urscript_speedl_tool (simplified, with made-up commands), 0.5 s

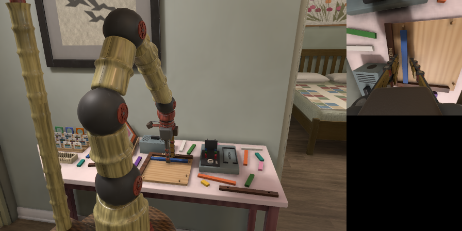R -27 557 1005, 3 98 18, -18 18 -97, 33. Base. Camera 596, 0 33 94, 100 1 0

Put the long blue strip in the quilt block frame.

speedl(in_tool([-0.004, -0.048, 0.011, 0.16, 0.00, 0.00]), a=5)
rq_move(191)
set_base([0.000, 0.000, 0.000])
